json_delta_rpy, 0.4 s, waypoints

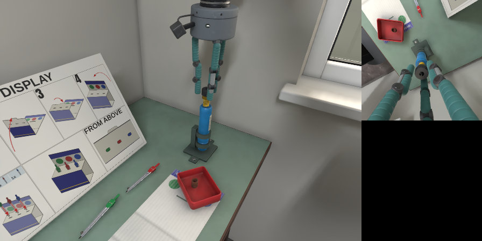R 554 -225 989, 0 -1 -100, 97 23 0, 35. Base. Camera 323 268 1258, 44 -70 -56, -84 -54 2

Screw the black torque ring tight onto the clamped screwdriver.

{"arm": {"position": {"x": 0.5, "y": -0.1, "z": 0.2}, "rotation": {"roll": 0.2, "pitch": 0.2, "yaw": 51.9}}, "base": {"forward": 0.0, "left": 0.1, "turn_left": 0.0}}
